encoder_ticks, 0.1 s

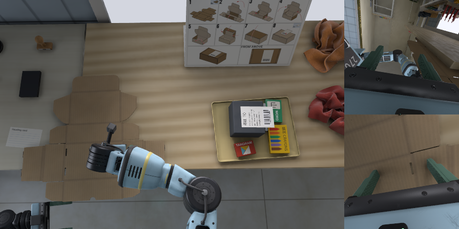R joints 108 12 -86 87 62 -86 73, 564 -2 17, 27 1 -96, 3 -100 0, 110. L joints 30 62 -41 112 155 -46 60, 329 162 -28, 10 -99 -4, 99 10 0, 80. Torso joints 343. Base. Camera 412 -213 1023, 27 0 -96, -1 -100 0
3280,2184,1068,3037,2754,1073,2883,110,2386,2753,1576,3319,3808,1526,2727,80,343,0,0,2048

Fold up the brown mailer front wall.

3270,2182,1060,3028,2749,1084,2881,110,2395,2745,1636,3341,3751,1533,2838,80,342,0,0,2048
